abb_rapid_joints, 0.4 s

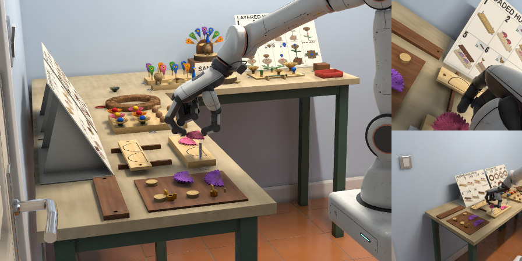R joints 45 0 116 26 43 -72, 498 -303 74, 2 -1 -100, 99 -16 2, 23, tips 24 36 155, 24 97 156, 9 64 89, -15 61 79, -31 60 72. Torso joints 341. Base. Camera 905 1393 562, -23 -94 -26, -97 24 -3
MoveAbsJ [45.3,-0.2,116.4,25.6,43.2,-71.8], vmax, fine, tool0;
g_MoveTo 22.8;
Set_thumb [24.1,36.3,154.9];
Set_index [24.0,96.5,156.2];
Set_middle [9.3,64.4,88.9];
Set_ring [-14.6,61.0,79.2];
Set_little [-31.2,59.5,72.1];
Set_torso [340.5];
Set_base [0.0,0.0,0.0];

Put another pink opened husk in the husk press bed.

MoveAbsJ [49.5,5.2,116.1,32.4,40.6,-81.2], vmax, fine, tool0;
g_MoveTo 7.4;
Set_thumb [24.6,41.3,152.8];
Set_index [24.8,91.6,154.4];
Set_middle [9.3,63.7,89.7];
Set_ring [-15.0,61.5,78.8];
Set_little [-30.5,59.4,72.0];
